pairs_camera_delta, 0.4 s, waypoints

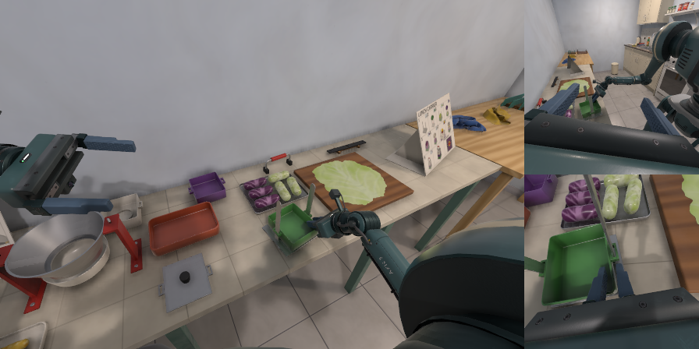R 175 163 733, -40 19 90, 83 -34 44, 18. L -233 -3 341, 98 4 19, 9 77 -63, 110. Base. Head -25 38. Camera 626, 0 -79 -62

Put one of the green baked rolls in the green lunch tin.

R: position x=+23 y=-60 z=-62 rotation rx=-5.8 ry=+4.9 rz=+1.5 | L: position x=+0 y=+0 z=+0 | base forward=+0 left=+0 turn_left=+0.0
